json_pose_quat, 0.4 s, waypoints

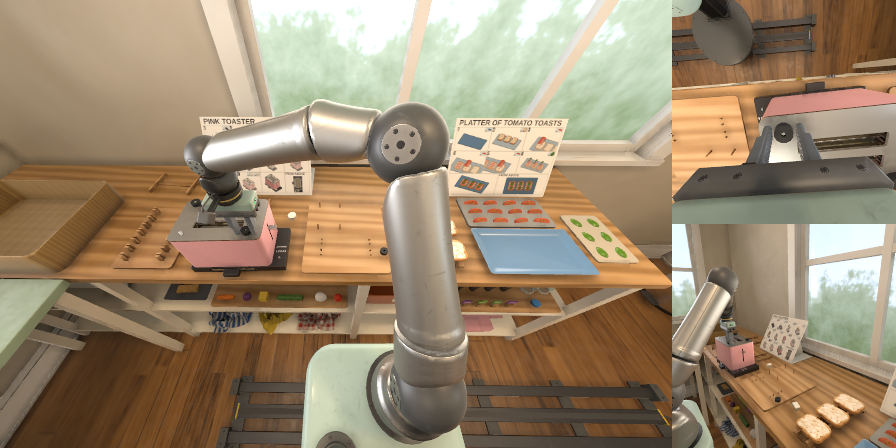R 382 391 1012, 0 0 -100, 0 100 0, 33. Base. Camera 10 150 1481, 64 0 -77, 0 -100 0
{"arm": {"position": [0.382, 0.391, 1.012], "rotation": [0.001, 0.002, 1.000, -0.001], "gripper": 0.033}, "base": [0.000, 0.000, 0.000]}

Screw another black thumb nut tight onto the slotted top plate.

{"arm": {"rotation": [0.000, -0.138, 0.990, -0.001]}}
